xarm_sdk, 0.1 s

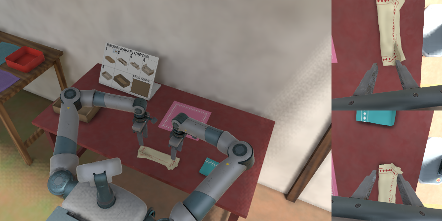R 562 -71 885, 0 4 -100, -100 7 0, 59. L 567 137 884, 0 -4 -100, -99 -10 0, 50. Base. Camera -333 -410 2158, 65 30 -70, 43 -90 2
right.set_servo_cartesian([561.9, -71.1, 885.1, 179.9, 2.3, -93.8])
right.set_gripper_position(389)
left.set_servo_cartesian([567.0, 136.9, 884.0, 179.8, -2.6, -84.3])
left.set_gripper_position(334)
base.move(0.0, 0.0, 0.0)

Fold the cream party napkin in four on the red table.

right.set_servo_cartesian([556.6, -69.0, 867.5, 179.9, 0.9, -97.3])
left.set_servo_cartesian([565.8, 134.9, 866.9, 179.9, -1.2, -80.2])
